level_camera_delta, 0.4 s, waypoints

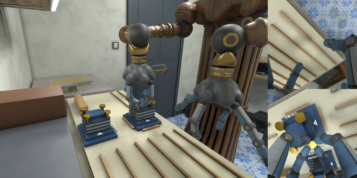R 25 261 613, 2 100 10, -62 9 -78, 22, tips 0 -20 176, 21 0 177, 0 21 177, -20 -1 176. L 255 276 435, 0 100 0, 87 0 49, 88, tips 0 54 179, 146 0 158, 0 -54 179, -146 0 157. Camera 391, 1 31 95, 100 -2 0

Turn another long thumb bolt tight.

R500501500498413491496t500500500i498499498m502496498r501500500 L500500500500500500499t500501500i501500500m500500500r500500501
